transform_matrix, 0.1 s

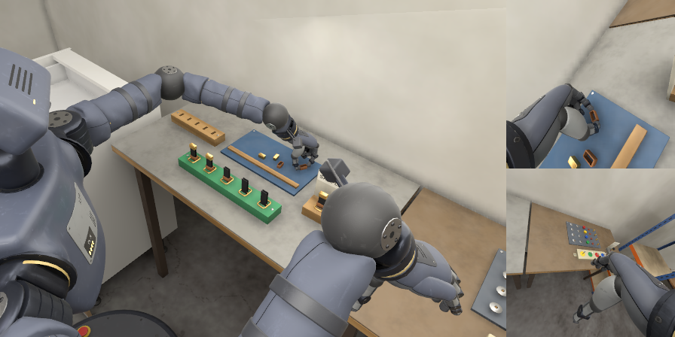R 579 -321 333, 0 0 -100, 100 0 0, 96, tips 15 -12 123, 21 106 124, 4 106 125, -13 107 122, -28 104 102. L 694 301 23, 0 -1 -100, -99 -17 0, 13, tips 15 -27 124, 15 -67 125, 6 -43 74, -10 -40 66, -21 -39 60. Base. Camera 313 -547 802, 19 73 -66, 97 -22 3
right matrix: 0.000 1.000 0.000 0.579 1.000 0.000 0.000 -0.321 0.000 0.000 -1.000 0.333; gripper: 0.096; thumb: 0.015 -0.012 0.123; index: 0.021 0.106 0.124; middle: 0.004 0.106 0.125; ring: -0.013 0.107 0.122; little: -0.028 0.104 0.102
left matrix: 0.172 -0.985 0.003 0.694 -0.985 -0.172 -0.005 0.301 0.006 -0.002 -1.000 0.023; gripper: 0.013; thumb: 0.015 -0.027 0.124; index: 0.015 -0.067 0.125; middle: 0.006 -0.043 0.074; ring: -0.010 -0.040 0.066; little: -0.021 -0.039 0.060
base: 0.000 0.000 0.000

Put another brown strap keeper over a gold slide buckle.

left matrix: 0.172 -0.985 0.001 0.694 -0.985 -0.172 -0.005 0.301 0.006 0.000 -1.000 0.022; gripper: 0.007; thumb: 0.015 -0.029 0.124; index: 0.015 -0.063 0.125; middle: 0.006 -0.044 0.074
